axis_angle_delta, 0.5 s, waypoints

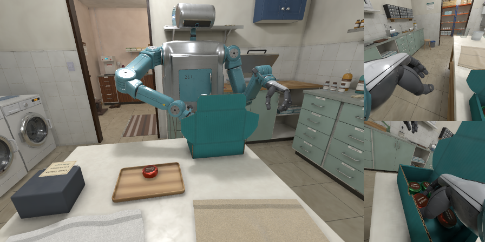R 461 7 23, -12 36 -92, 70 69 18, 30, tips 16 14 124, 15 75 125, 6 45 63. L 479 280 175, 44 -43 -79, -77 -64 -8, 32, tips 15 -23 125, 21 -70 125, 4 -70 125. Base. Camera 1116 -210 384, -93 11 -35, 13 99 -2

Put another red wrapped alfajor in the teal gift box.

right position: -0.1 0.0 -0.2; rotation: -0.17 0.31 -0.94 0.2; gripper: 3.7; thumb: 0.0 -0.6 0.0; index: 0.0 0.6 0.0; middle: 0.0 0.0 0.1
left position: 0.0 0.0 -0.1; rotation: -0.96 0.27 -0.12 0.2; gripper: 3.1; index: 0.0 0.0 0.0; middle: 0.0 -0.1 0.0
base: 0.0 -0.1 0.0
